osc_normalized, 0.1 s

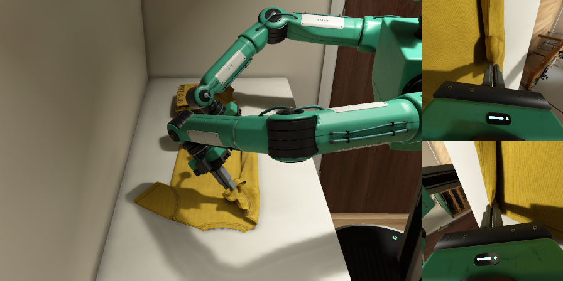R 544 -31 36, -71 -5 -70, 70 5 -71, 3. L 569 259 57, -62 20 -76, -72 24 65, 4. Base. Camera 492 1264 862, 11 -83 -54, -99 -12 -1

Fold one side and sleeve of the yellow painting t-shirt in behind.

[0.000, 0.000, 0.000, 0.000, 0.000, 0.000, 0.98, 0.019, -0.001, -0.030, 0.013, 0.018, -0.034, 0.97, 0.000, 0.000, 0.000]
